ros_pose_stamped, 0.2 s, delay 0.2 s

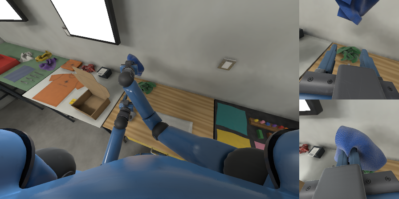R 663 122 1249, 95 4 -31, 4 -100 1, 8. L 533 136 1073, 98 -15 -9, -15 -99 0, 56. Base. Head 0 56. Camera 101 0 1662, 56 0 -83, 0 -100 0
right_pose: {position: {x: 0.6629, y: 0.1217, z: 1.2487}, orientation: {x: -0.809, y: -0.019, z: -0.587, w: 0.010}}
right_gripper: {position: 0.0083}
left_pose: {position: {x: 0.5331, y: 0.1362, z: 1.0734}, orientation: {x: 0.737, y: -0.056, z: 0.672, w: 0.049}}
left_gripper: {position: 0.0558}
base: {forward: 0.0000, left: 0.0000, turn_left: 0.000}
head: {pan: 0.001, tilt: 0.977}

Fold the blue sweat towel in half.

right_pose: {position: {x: 0.6624, y: 0.1219, z: 1.2265}, orientation: {x: -0.809, y: -0.020, z: -0.588, w: 0.011}}
right_gripper: {position: 0.0046}
left_pose: {position: {x: 0.5333, y: 0.1363, z: 1.0734}, orientation: {x: 0.737, y: -0.056, z: 0.672, w: 0.049}}
base: {forward: 0.0002, left: 0.0000, turn_left: 0.000}
